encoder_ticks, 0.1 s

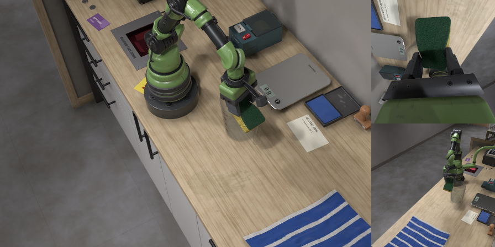R joints 30 25 99 -12 62 156, 283 -153 228, 8 3 -100, -42 -90 -6, 50. Camera 606 -1211 1542, -27 57 -78, 95 31 -10
2393,2334,3178,1912,2748,3818,50

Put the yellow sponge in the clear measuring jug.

2306,2325,3157,1809,2946,3842,49
